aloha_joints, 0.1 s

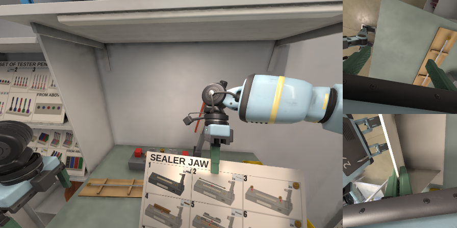R joints 142 19 -110 78 -37 101 -30, 451 -91 244, -50 4 -87, 86 -7 -50, 3. L joints 123 80 -84 130 100 -99 -35, 361 358 164, 1 -1 -100, 100 8 1, 110. Torso joints 425. Base. Head 5 22. Camera 197 8 511, 92 8 -38, 9 -100 0
[2.154, 1.398, -1.474, 2.261, 1.750, -1.724, -0.614, 1.00, 2.472, 0.327, -1.923, 1.369, -0.648, 1.762, -0.521, 0.02, 0.425, 0.000, 0.000, 0.000, 0.087, 0.390]

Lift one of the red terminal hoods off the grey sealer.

[2.157, 1.399, -1.471, 2.262, 1.753, -1.727, -0.613, 1.00, 2.498, 0.319, -1.932, 1.353, -0.623, 1.779, -0.527, 0.00, 0.424, 0.000, 0.000, 0.000, 0.087, 0.390]
